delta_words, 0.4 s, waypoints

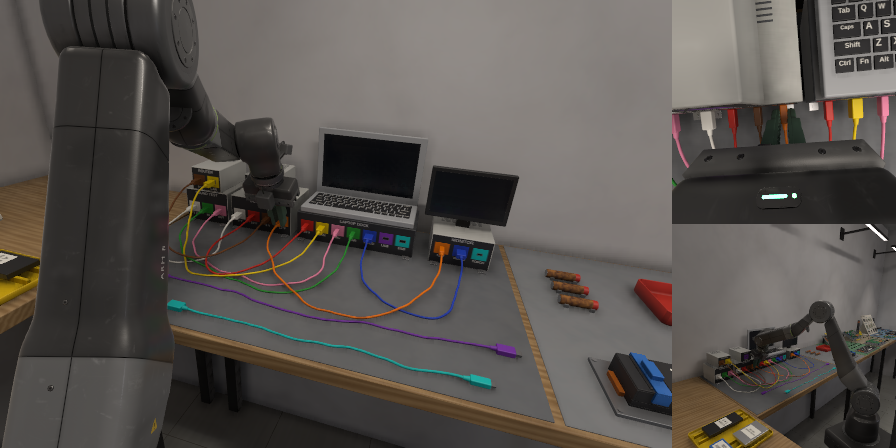R -115 343 786, 11 91 40, 96 0 -27, 10. Base. Camera 392, 2 40 92, 100 -6 0

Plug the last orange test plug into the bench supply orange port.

R near 2 tipaway 1 close 10 B501500500
